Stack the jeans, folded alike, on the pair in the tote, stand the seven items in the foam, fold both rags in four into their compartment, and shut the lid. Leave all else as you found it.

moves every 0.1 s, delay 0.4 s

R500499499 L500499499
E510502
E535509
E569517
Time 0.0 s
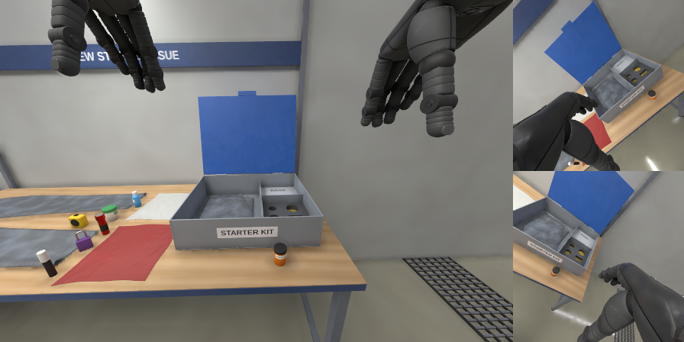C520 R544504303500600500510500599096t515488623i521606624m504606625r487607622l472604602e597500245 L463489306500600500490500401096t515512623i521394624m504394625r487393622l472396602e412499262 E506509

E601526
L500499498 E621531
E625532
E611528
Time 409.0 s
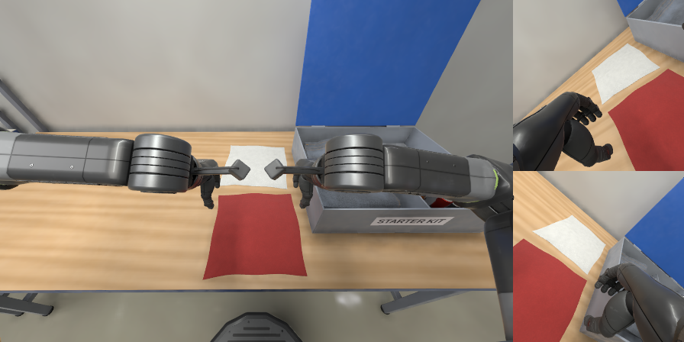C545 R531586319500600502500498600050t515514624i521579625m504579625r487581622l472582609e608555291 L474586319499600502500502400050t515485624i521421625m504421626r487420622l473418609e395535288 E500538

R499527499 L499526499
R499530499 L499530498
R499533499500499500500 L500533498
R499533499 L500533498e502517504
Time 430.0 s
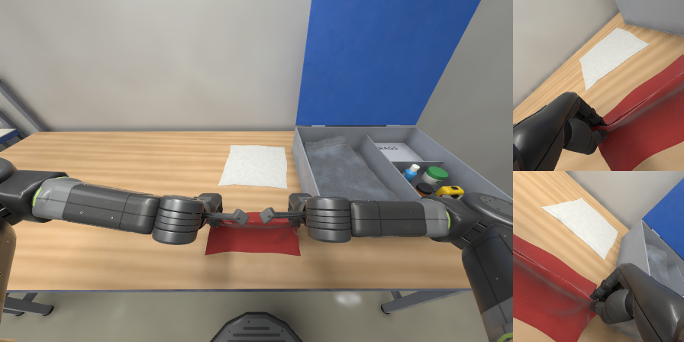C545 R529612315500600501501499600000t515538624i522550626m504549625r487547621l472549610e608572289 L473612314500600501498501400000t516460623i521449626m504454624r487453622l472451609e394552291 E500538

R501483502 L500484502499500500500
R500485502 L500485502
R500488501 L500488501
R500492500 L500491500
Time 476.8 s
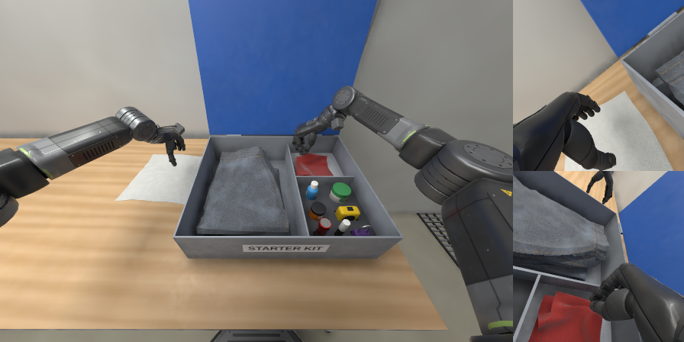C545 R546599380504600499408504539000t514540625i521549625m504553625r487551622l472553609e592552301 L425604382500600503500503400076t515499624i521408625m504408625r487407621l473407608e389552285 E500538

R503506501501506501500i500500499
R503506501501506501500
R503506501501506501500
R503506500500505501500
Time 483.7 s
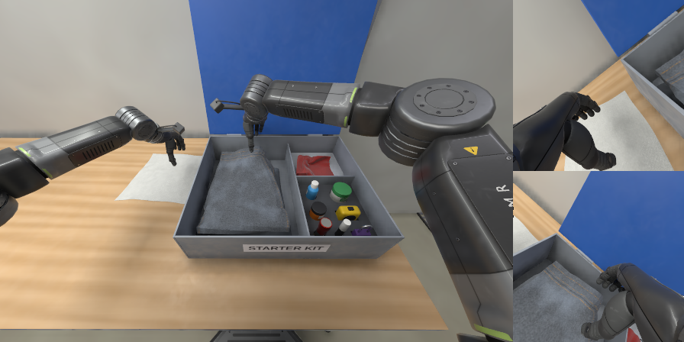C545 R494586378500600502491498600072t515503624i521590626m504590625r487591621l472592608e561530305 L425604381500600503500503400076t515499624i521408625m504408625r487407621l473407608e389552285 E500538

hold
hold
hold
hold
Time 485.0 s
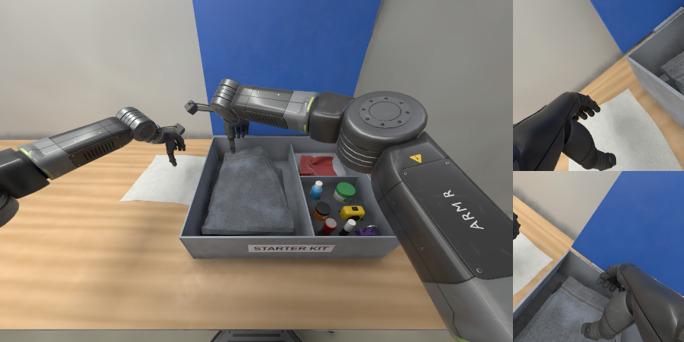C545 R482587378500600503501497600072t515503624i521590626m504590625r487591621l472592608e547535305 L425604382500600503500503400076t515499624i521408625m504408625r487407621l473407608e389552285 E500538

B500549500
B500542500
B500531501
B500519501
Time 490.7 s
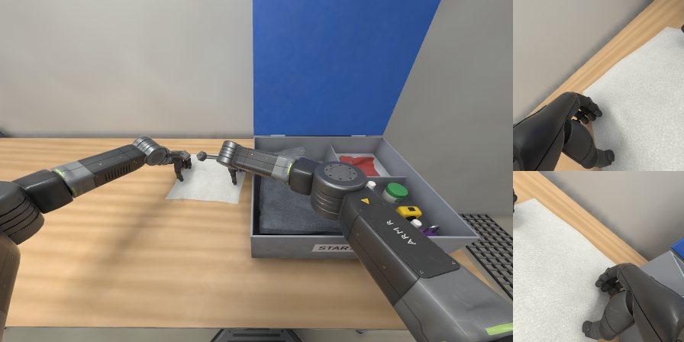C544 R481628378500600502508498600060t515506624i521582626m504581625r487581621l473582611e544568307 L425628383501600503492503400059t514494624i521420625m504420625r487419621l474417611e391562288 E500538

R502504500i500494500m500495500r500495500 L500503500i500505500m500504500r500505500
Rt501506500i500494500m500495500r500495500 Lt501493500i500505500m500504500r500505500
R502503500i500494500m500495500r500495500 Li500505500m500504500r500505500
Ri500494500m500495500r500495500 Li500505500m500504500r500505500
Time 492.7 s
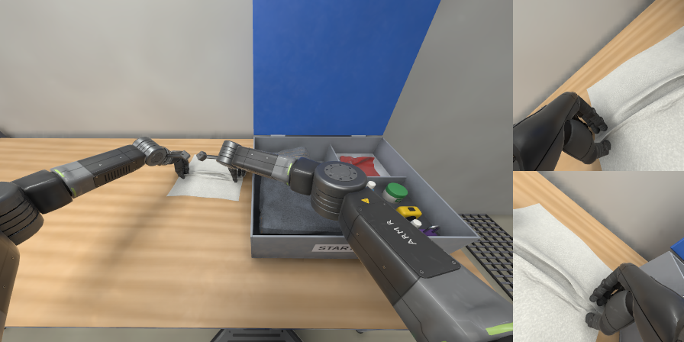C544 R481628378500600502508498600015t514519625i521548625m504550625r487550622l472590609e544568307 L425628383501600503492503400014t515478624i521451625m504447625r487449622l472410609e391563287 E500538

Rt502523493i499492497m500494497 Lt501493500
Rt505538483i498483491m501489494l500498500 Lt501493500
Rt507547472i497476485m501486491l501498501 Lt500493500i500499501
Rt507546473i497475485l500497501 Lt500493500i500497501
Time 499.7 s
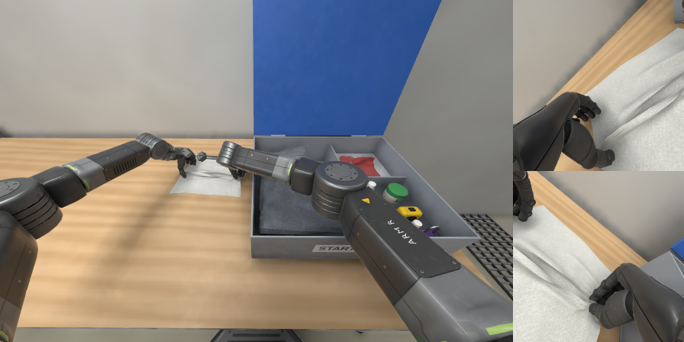C545 R481628378500600503507497600000t515534624i522548625m504547625r488547622l472564609e544568306 L428628387500600502481502402066t515494624i521413625m504413626r488412622l474414610e396564291 E500538

Rl500498499 Lm499499500
Lt501499501
Rl500498500 Lm500499500
Lt501494500i500504500m500504500r500504500l499499499
Lt500496500i500505500m500505500r500505500l499500499
Rl501498500 Li500505500l499500499
Lt500495500i500505500m500505500r500505500l499498499
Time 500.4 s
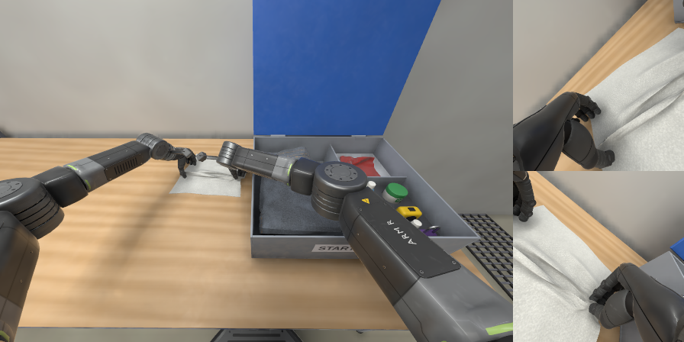C544 R481628378500600503507497600000t515534624i522548625m504547625r488547622l472560608e544568306 L428628387500600502481502402067t515494624i521413625m504413625r488412622l474414610e396564291 E500538

Li500505500m500505500r500505500l499497498
Rl500498500 Li500505500m500505500r500505500l499497498
Lt500494500i500505500m500505500r500505500l499492498
Li500505500m500505500r500505500
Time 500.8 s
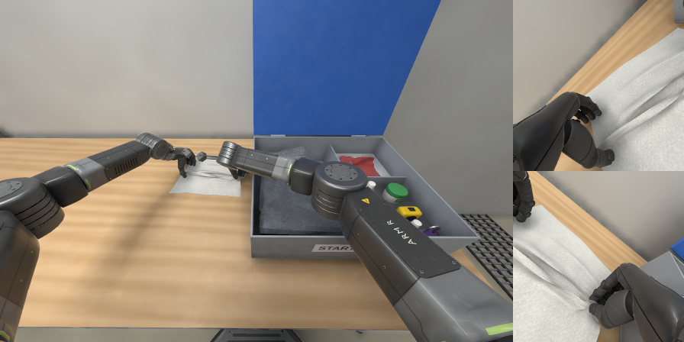C544 R481628378500600503507497600000t515534624i522548625m504547625r488547622l472559609e544568306 L428628387500600501481501402062t515493624i521417625m504416625r488417622l473417611e396564291 E500538

Rl501498500 Lt501494500i500505500m500505500r500505500
Lt501494500i500505500m500505500r500505500
Lt501494500i500505500m500505500r500505500
Rl500498499 Lt501494500i500505500m500505500r500505500
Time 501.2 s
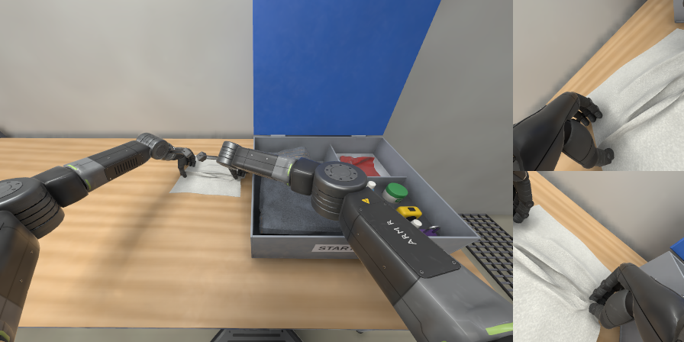C544 R481628378500600503507497600000t515534624i522548625m504547625r488547622l472556609e544568306 L428628387500600501481501402053t514491624i521424625m504423625r488423622l473414610e396564291 E500538

Lt500494500i500505500m500505500r500505500
Lt500494500i500505500m500504500r500505500
Lt500494500i500505500m500504500r500505500
Lt501494500i500506500m500504500r500505500
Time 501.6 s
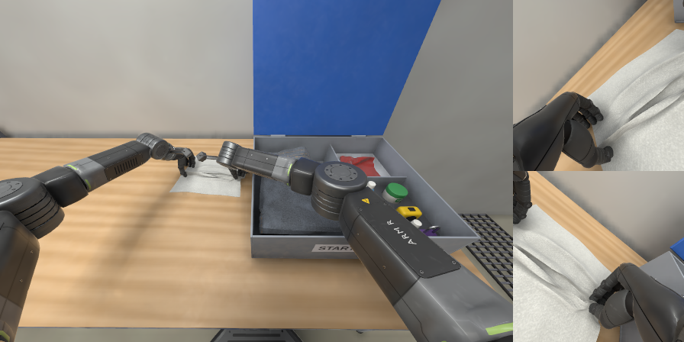C544 R481628378500600503507497600000t515534624i522548625m504547625r488547622l473554609e544568306 L428628387500600501481501402046t515489624i521429625m504428625r488429622l472410609e396564291 E500538

Lt501494500i500506500m500504500r500505500
Lt501494500i500506500m500504500r500505500
Lt500495500i500506500m500504500r500505500
Lt500494500i500506499m500504500r500505500
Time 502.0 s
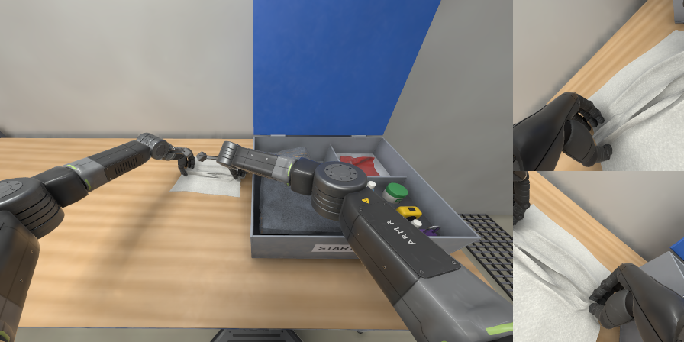C544 R481628378500600503507497600000t515534624i522548625m504548625r488547622l473553608e544568306 L428628387500600501481501402036t514485624i521435626m504434625r488436622l472410609e396564291 E500538

Li500507499m500504500r500506500
Lt500494500i500506500m500504500r500506500
Lt500494500m500504500r500506500
Lt500494500i500505500m500505500r500506500
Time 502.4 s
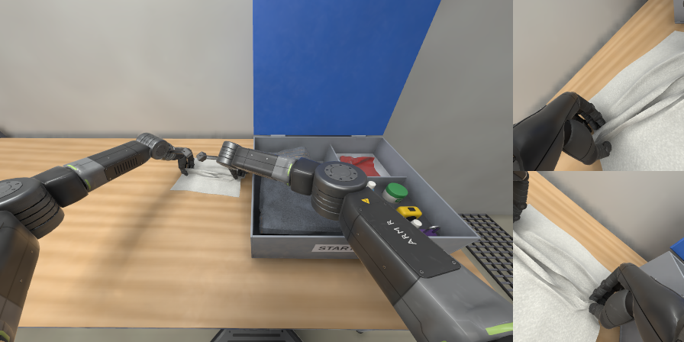C544 R481628378500600503507497600000t515534624i522548625m504547625r488547622l473553608e544568306 L428628388500600502481502402025t515480624i521442626m504439625r488442622l472410609e396564291 E500538

L501502499t500493500i500506499m500505500r500505500
Lt501493500m500505500
Lt501493500m500505500
L500503499t501493500m500505500
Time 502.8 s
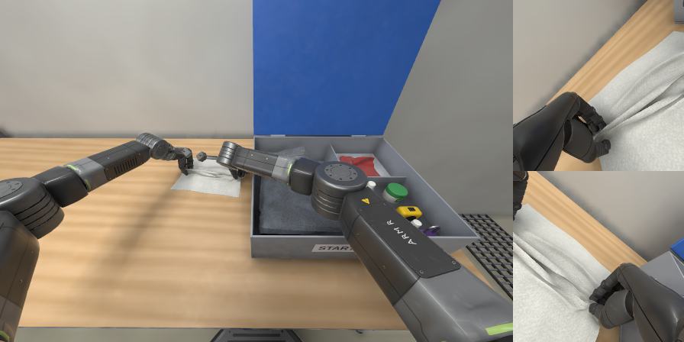C544 R481628378500600503507497600000t515534624i522548625m504548625r488547622l473553608e544568307 L428628387500600501481501402018t515478625i521447626m504443625r488448622l472410609e396564291 E500538

Lt500493499m500504500
Lt501495499i501500500m500501500
L501503499t502475491i499510495m501506496l500501500
Lt505459480i497520489m502510493l500502501
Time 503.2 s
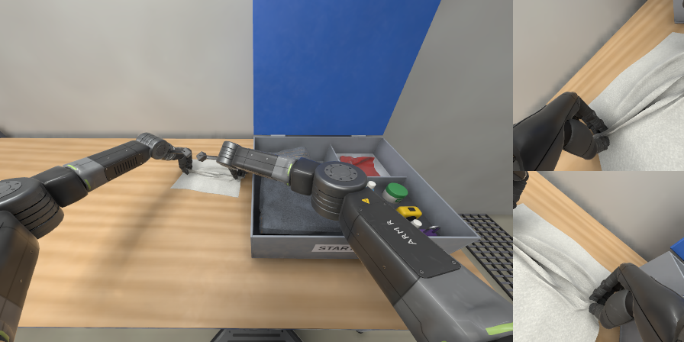C544 R481628378500600503507497600000t515534624i522548625m504548625r488547622l473553608e544568306 L428628387500600501481501402005t515472625i521454624m504450625r488453622l472410609e396564291 E500538

Lt507451471i495524485m502513492l500503501
Li494523486l500503501
Li495525485l500502500
L501502499t508454472m503513493
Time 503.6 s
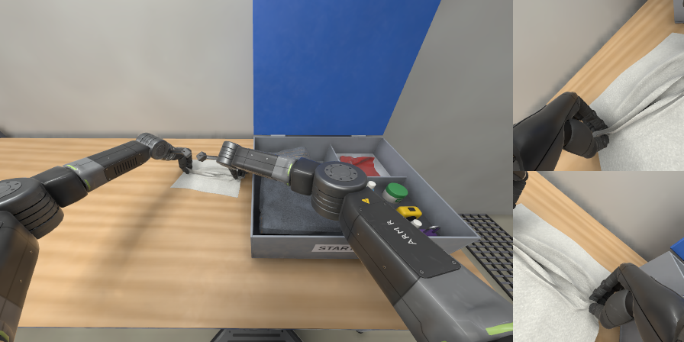C544 R481628378500600503507497600000t515534624i522548625m504548625r488547622l473553608e544568306 L428628387500600502481502402000t515469624i523455624m504453625r488453622l472411609e396564291 E500538

hold
Lm502514493l500501500
Lt508454472l500502500
hold
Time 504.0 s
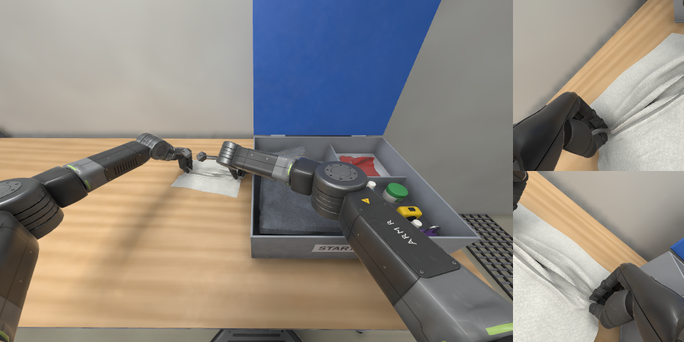C544 R481628378500600503507497600000t515534624i522548625m504548625r488547622l473553608e544568306 L428628387500600502481502402000t514465623i522453625m503453624r488453622l472414610e396564291 E500538

R502501499 L501500499
R502497499 L501496499t508453471l500502500
R502491499 L501490498
R501483499499499501500 L501483498
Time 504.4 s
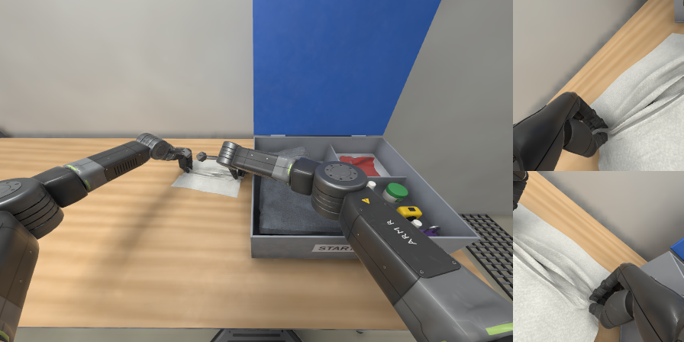C544 R481628378500600503507497600000t515534624i522548625m504548625r488547622l473553608e544568306 L428628388500600502481502402000t515465624i522452625m504453625r488453622l472415610e396564291 E500538

R501476498 L501476497500499500500m501514491l500501500
R501474498499499500500 L501473496l500501500
R501472497499499500500 L500471495500499500500
R501470496499498500500 L500470494499499500500l500501500
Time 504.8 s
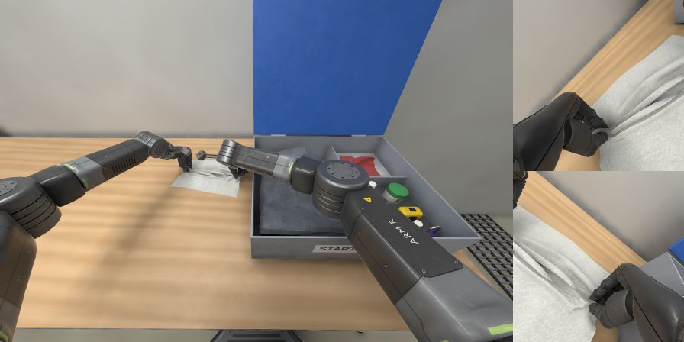C545 R481626377500600503508497600000t515534624i522548625m504548626r488547622l473553608e545567306 L428626387500600501481501402000t515464624i522452625m504453625r488453622l472417610e396563290 E500538

R501469495e504482502 L500469492
R502470494499499500500 L501469490499499500500l500501500
R501472492499499500500 L501472489499498500500l500501500e494485494
R501476491499498500500 L500476488
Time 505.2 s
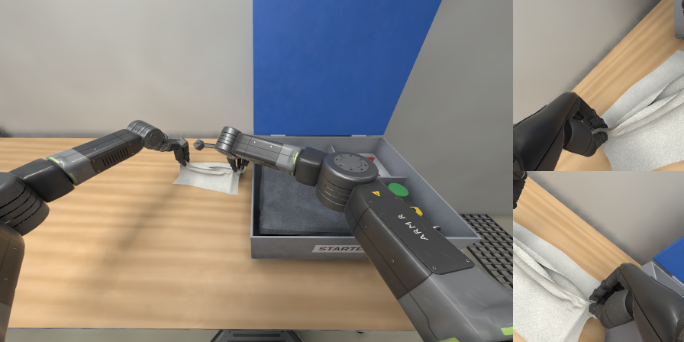C545 R481615377500600501506499600000t515534624i522548625m504548626r488547622l473553608e546562307 L428615386500600501482501402000t515464624i522452625m504453625r488453622l472419610e394559289 E500538

R501482490 L500483486499499500500l501501500
R502489489499499500500 L501489485499499500500l501501500
R501493487499499500500 L500492483499499500500
R501494484498499500500 L500493480498499500500l500501500
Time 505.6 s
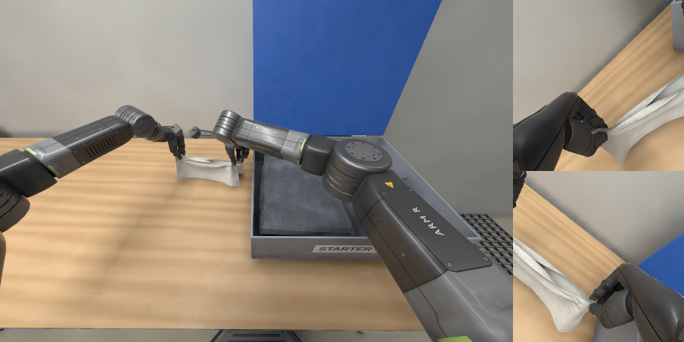C545 R481604375500600500504500600000t515534624i522548625m504548626r488547622l473553608e549556308 L428604382500600500484500401000t515464624i522452625m504453625r488453622l472420610e391554287 E500538

R501494480498499500500 L500494477498499501500
R501494477498499500500 L501494474498499501500
R501495475498498500500 L501495472498499500500l500501500
R501496474 L500495470498499500500
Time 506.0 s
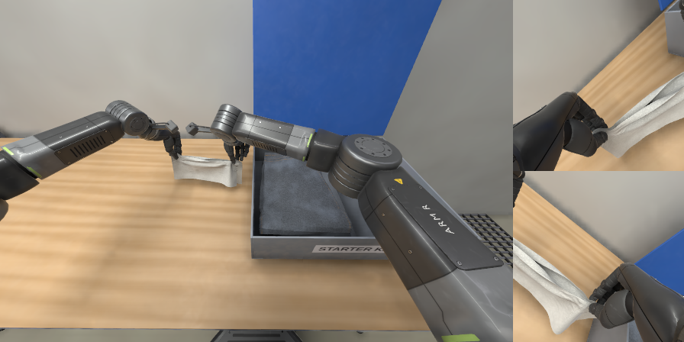C545 R481600371500600499502501600000t515534624i522548625m504548626r488547622l473553608e552553308 L428600377500600499485499401000t515464624i522452625m504453625r488453622l473421610e387551283 E500538

R501497473498499500500e509497500 L500496469l500501500
R500497472498499500500e507496500 L500497469498499500500l500501500e488496482
R501497472498499500500e507497500 L500498469
R501498473498498500500 L501497470498499500500l500501500
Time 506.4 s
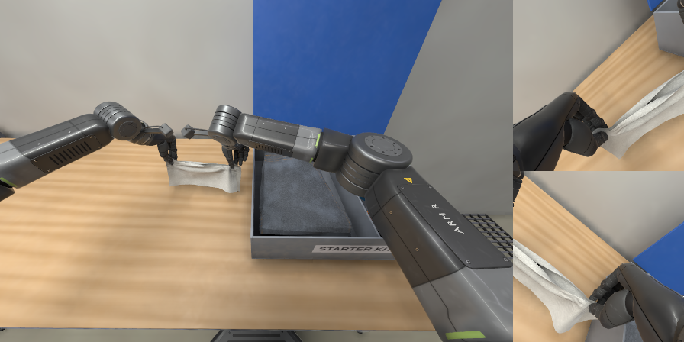C545 R481598361500600496500504600000t515534624i522548625m504548626r488547622l473553608e555553308 L427598365500600496487496401000t515464624i522452625m504453625r488453622l473422610e382551277 E500538

R501499474 L501498471497500501500l500501500
R501499475497499500500 L501498473
R501499476 L501499473497500500500l500501500
R501499476497499500500 L500499473497499500500l500501500
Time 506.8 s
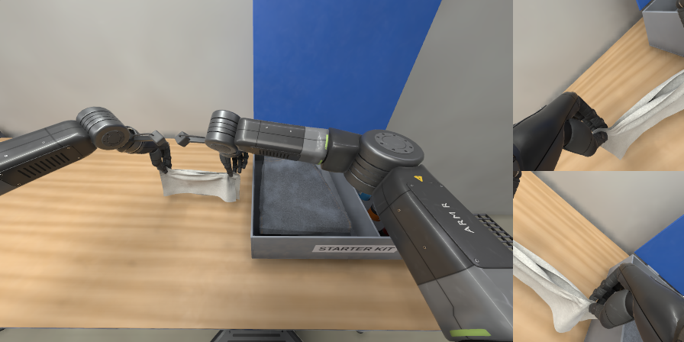C545 R481597350500600494499506600000t515534624i522548625m504548626r488547622l473553608e559551308 L427597353500600495488495401000t515464624i522452625m504453625r488453622l473423610e377549269 E500538

R500499475497499500500 L501499473497499500500
R501500475497500500500 L501500473497499500500l500502500
R501500475497500500500e499498500 L501500473497500500500
R501500475497499500500 L501500474497500501500
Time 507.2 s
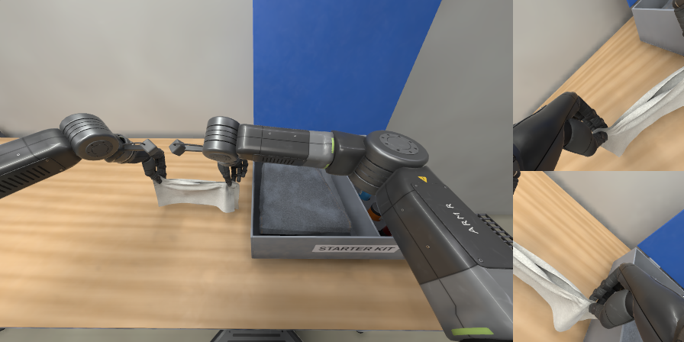C545 R481597340500600492497508600000t515534624i522548625m504548626r488547622l473553608e561552309 L427597342499600491488491401000t515464624i522452625m504453625r488453622l472424610e373550263 E500538

R501500475497499500500 L501500474497500501500l500502500
R501501475497500500500 L501500473
R501501477497500499500 L501501476498500500500
R500501479 L500501479497499500500l500502500
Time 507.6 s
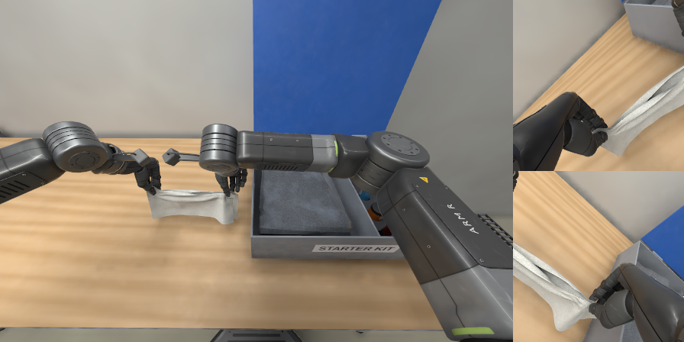C545 R481597330500599488497512599000t515534624i522548625m504548626r488547622l473553608e562552309 L427597331499599487489487401000t515464624i522452625m504453625r488453622l472425610e370550257 E500538

R500501484498499500500 L501501484
R501501489 L501500488l500502500
R502500494 L501500493l500503499
L501499496499500500500
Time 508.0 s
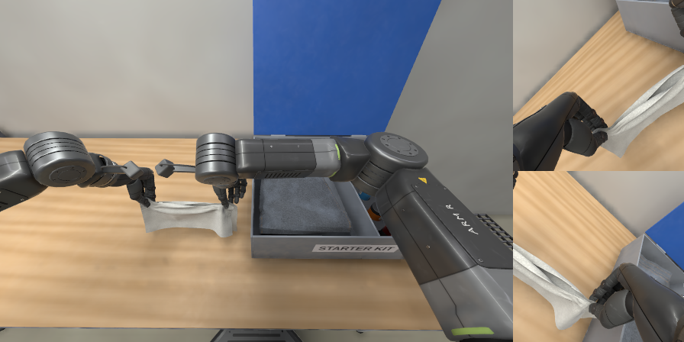C544 R481598321501599484496516599000t515534624i522548625m504548626r488547622l473553608e561553309 L427598321498599484490484402000t515464624i522452625m504453625r488453622l472427610e368551251 E500538

Ll500503500
Ll500503500
hold
Ll501503500
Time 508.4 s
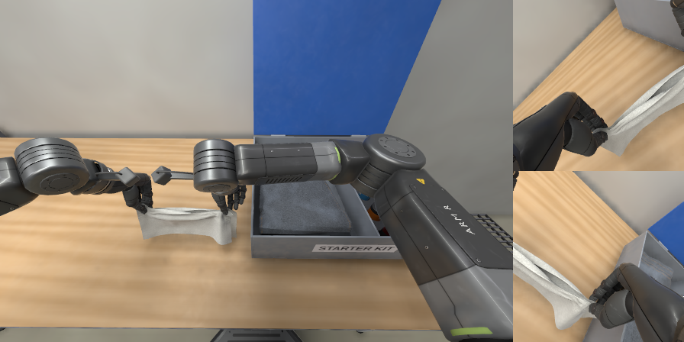C544 R481598317501598483496517598000t515534624i522548625m504548626r488547622l473553608e561553309 L427598317499599483490483402000t515464624i522451625m504453625r488453622l472430609e367551247 E500538

hold
Ll500502500
Ll500502500
Ll500502500
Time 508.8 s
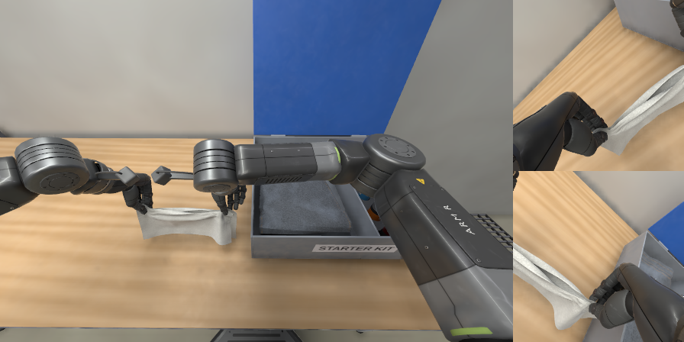C545 R481598317501598482496518598000t515534624i522548625m504548626r488547622l473553608e561553309 L427598317499598482490482402000t515464624i522451625m504453625r488453622l472434609e367551248 E500538

Ll500502500
Ll500502500
Ll500502500
R501501499499500500500 L501501500499500501500l501502500
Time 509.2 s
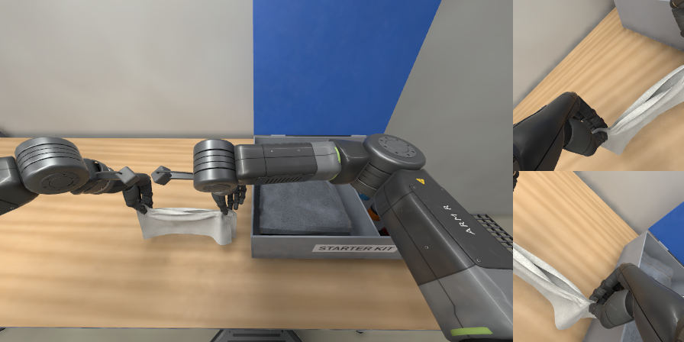C544 R481598317501598482496518598000t515534624i522548625m504548626r488547622l473553608e561553309 L427598317499598482490482402000t515464624i522451625m504453625r488453622l472436609e367551248 E500538

R501503500497501500500 L501503501497500501500l501502500
R500506502495501500500 L501506503495499501500l500502500
R500508505493501500500 L500508505494499501500
R500510506492501500500 L500510507492499501500l500502499e505496516
R501510508491502500500 L500510508491499501500l500502499
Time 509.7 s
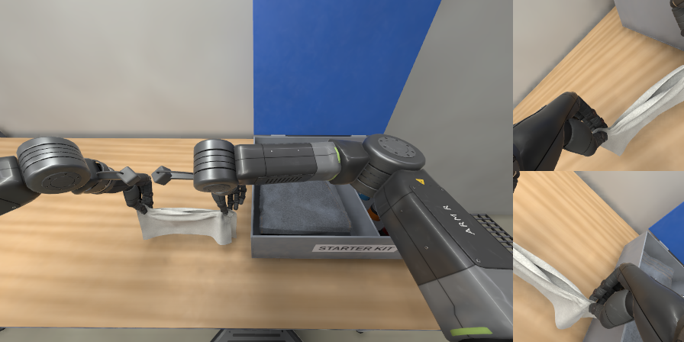C544 R481599317501598482496518598000t515534624i522548625m504548626r488547622l473553608e561554309 L427598317498598482490482402000t515464624i522451625m504453625r488453622l472439609e367551248 E500538

R501510509491502500500 L501509510492499501500i495528483
R501509510492501500500 L502509510493499501500
R501509511494500500500e497503499 L501509512494500501500
R501508513494500500500 L501508513494500501500
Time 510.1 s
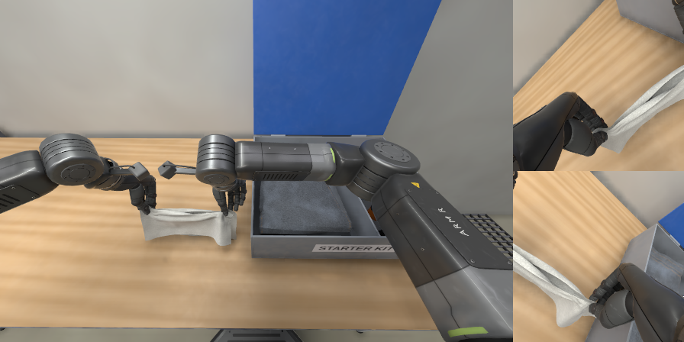C545 R481602319500596472498528596000t515534624i522548625m504548626r488547622l473553608e561556309 L426602319497596471492471405000t515464624i522451625m504453625r488453622l472441609e369551253 E500538

R501507515495500500500 L501507515494500501500
R502508515494500500500 L501508515494500501500
R501507515495500500500 L501507515495500500500
R501508514495500500500 L501507514496500500500
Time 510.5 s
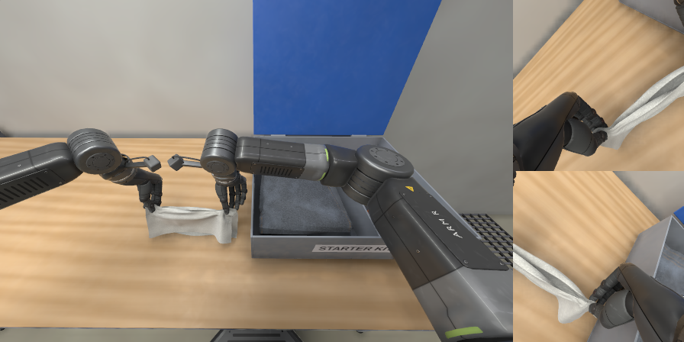C544 R481607323500592461499539592000t515534624i522548625m504548626r488547622l473553608e560560309 L426607324496592462493462408000t515463623i522451625m504453625r488453622l472442608e372550261 E500538

R501508513496500500500 L501507513496500500500
R501509513496500500500 L501509513496500501500
R501509513497500500500 L501509513497500501500
R501509513497500500500 L501509513497500501500
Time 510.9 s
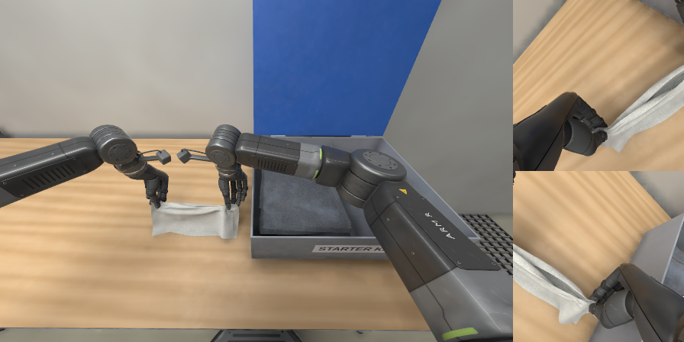C544 R481610329501589454499546589000t515534624i522548625m504548626r488547622l473553608e558561308 L426610330496589454493454412000t515463623i522451625m504453625r488453622l472442608e376551269 E500538

R501509513497500500500 L501508512497500500500
R501509512497501500500 L501509512497499500500
R501509512497500500500e490497500 L501509513497500501500
R501509513497500500500e489493500 L501508513497500501500
